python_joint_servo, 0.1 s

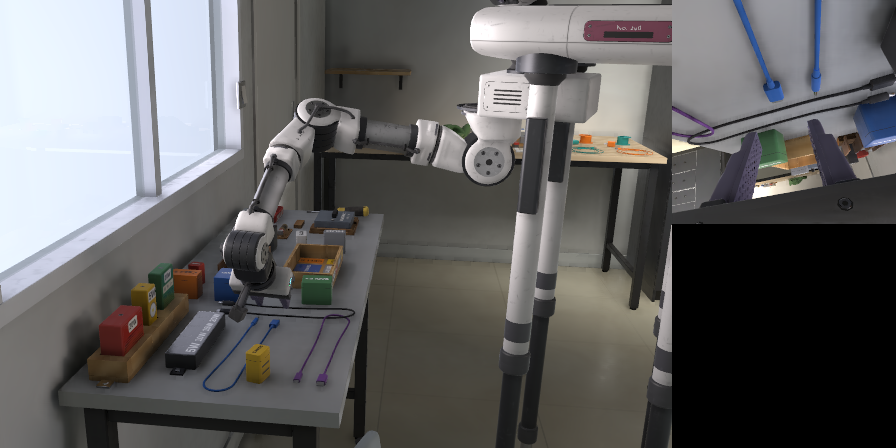R joints -21 103 -122 89 103 -105 -2, 570 317 877, 19 -69 -70, 97 25 2, 44. Torso joints 667. Base. Camera -95 1400 1400, 42 -86 -27, -90 -44 1
arm.servo_j([-0.373, 1.795, -2.131, 1.548, 1.804, -1.830, -0.028])
arm.gripper.move(0.044)
torso.move(0.667)
base.move(0.000, 0.000, 0.000)

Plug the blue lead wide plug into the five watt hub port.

arm.servo_j([-0.381, 1.767, -2.139, 1.530, 1.792, -1.823, -0.025])
arm.gripper.move(0.027)
